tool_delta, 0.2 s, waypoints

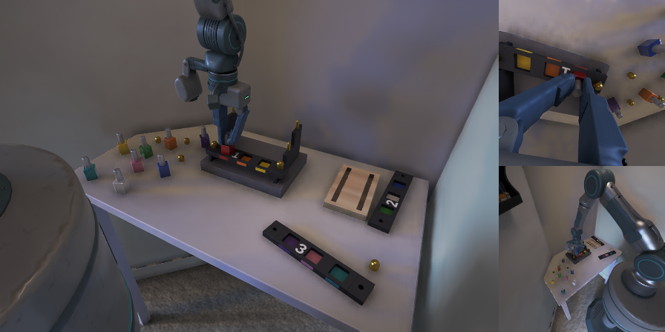R -64 378 636, -3 100 2, -87 -4 49, 14. Camera 475, -1 59 81, 100 1 0

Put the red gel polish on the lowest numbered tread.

R500500500500500500495
